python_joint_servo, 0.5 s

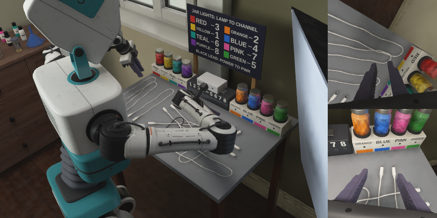R joints 77 25 -98 105 29 -83 -84, 569 -86 858, 70 -9 -71, -12 -99 0, 71. L joints 14 72 -10 115 64 -82 -15, 463 426 892, 39 4 -92, 61 74 29, 26. Torso joints 341. Base. Camera -150 -904 1801, 37 69 -62, 84 -54 -9
right.servo_j([1.340, 0.434, -1.709, 1.837, 0.512, -1.449, -1.459])
right.gripper.move(0.071)
left.servo_j([0.246, 1.265, -0.177, 2.009, 1.116, -1.429, -0.260])
left.gripper.move(0.026)
torso.move(0.341)
base.move(0.000, 0.000, 0.000)

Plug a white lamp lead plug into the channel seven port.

right.servo_j([1.274, 0.400, -1.742, 1.652, 0.443, -1.292, -1.482])
right.gripper.move(0.026)
